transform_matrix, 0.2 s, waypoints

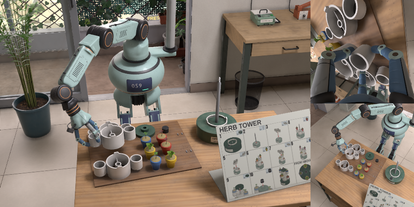R 601 -267 110, 22 46 -86, -77 -46 -45, 48, tips 0 -30 145, 29 16 146, -28 17 146. Base. Camera 2030 -200 1142, -85 12 -52, 16 99 -2
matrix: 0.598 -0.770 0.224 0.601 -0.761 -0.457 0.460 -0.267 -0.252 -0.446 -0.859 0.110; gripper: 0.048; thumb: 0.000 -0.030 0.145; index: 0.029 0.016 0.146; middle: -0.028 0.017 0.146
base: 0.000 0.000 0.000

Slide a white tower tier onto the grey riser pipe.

matrix: 0.599 -0.770 0.222 0.601 -0.759 -0.456 0.465 -0.267 -0.257 -0.447 -0.857 0.118; gripper: 0.034; thumb: 0.000 -0.010 0.137; index: -0.001 0.003 0.132; middle: 0.000 0.001 0.132
base: 0.000 0.000 -0.001
